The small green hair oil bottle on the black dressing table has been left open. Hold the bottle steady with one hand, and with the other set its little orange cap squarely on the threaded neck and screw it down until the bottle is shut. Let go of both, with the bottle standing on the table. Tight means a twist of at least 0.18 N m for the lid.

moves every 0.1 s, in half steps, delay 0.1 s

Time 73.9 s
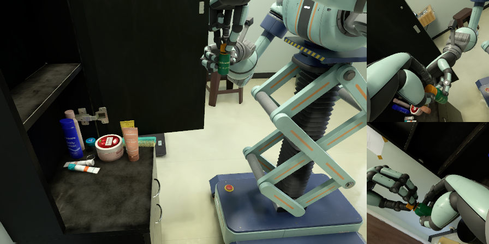C531 R524541391507500400400500493021t515530624i524565625m507565625r490541564e565589505 L524529389495599511531512406013t514468624i523440626m506440625r490457556e597502313

hold
Rr500500497
Rt504532486i498483494m499484493r500500497 Li499510496
Rt503530487 Lt501492498i500505498m500503499
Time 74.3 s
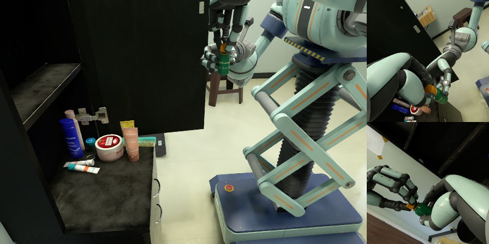C531 R524541391507500400400500493020t515530624i523565625m507565625r490541561e565589505 L524529389495599511531512406013t514468624i523440626m506440625r490457556e597502313

Rt503529488i498484495m499485494r500501497 Lt500501500i499500500m500500501
Rt503528489i498485495m499486494 Li499499500m500499500
Rt503527489 Li499499500
Rt503527490r500501499 Lt500500499i500499500m500499499
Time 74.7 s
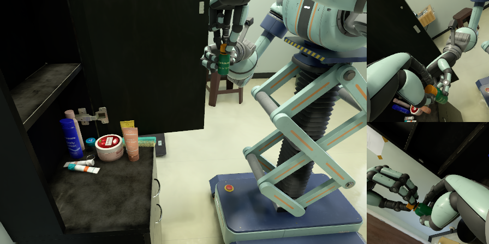C531 R524541391507500400400500493020t515530624i523565625m506565625r490541557e565589505 L524529389495599511531512406016t514470624i523439626m506439626r490457556e597502313

Rt503526490m500487495 Lt500501500i500498500m500498500
Ri499486496r499501499 Lt500505500i500494500m500494500r500500501
Lt501505500i500493500m500493500r500501505
Lt501503500i500496500m500495500
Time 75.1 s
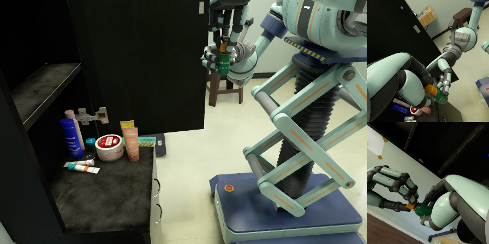C531 R524541391507500400400500493020t515530624i523565625m507565625r490542556e565589505 L524529389495599511531512406021t514472624i523436626m506436625r490457556e597502313

Lt501500500i501500500m500499500r500501505
L502498500495500495500t500501500i501499500m500499500r500501505
Rt503525491i498487496 L500496500486500488500r500501505
L498496502486492488500i500498500r500501504
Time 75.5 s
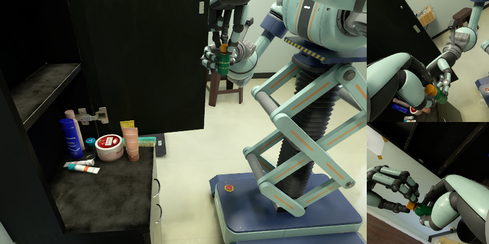C531 R524541391507500400400500493020t515530624i524565625m507565625r489543556e565589505 L524529389496599510531511406028t515475624i524432626m506432625r490459562e596502313

L500498502493476493500
Rt503524491m499488495 L504498501497462496500
L506498499500452498500
L504498501500446498500
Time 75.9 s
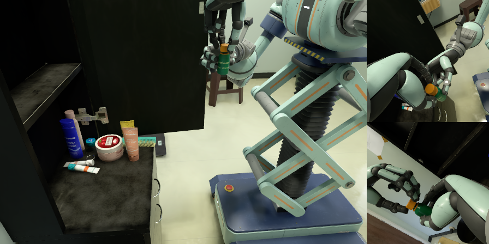C531 R524541391507500400400500493021t515530624i524565625m507565625r489543556e565589505 L523529389502600503547502412030t514476624i524430626m506431625r490460566e594500314

R502500502t503525491m498487495 L502498502498444498500
Rt503526490i498486495 L502496502498448500500e497482505
L504496501500456500500
L504496501500472500500
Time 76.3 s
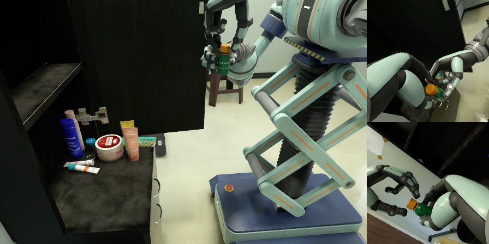C531 R524541391507500400400500493020t515530624i524565625m506565625r489543556e565589505 L523529389502600503578500437030t514476624i524430626m506431625r490460566e598498313

Rt504527489m500487494 L504498499500488500500
Rt504528489i498485495m500486494 L502500500
hold
Rt504529489
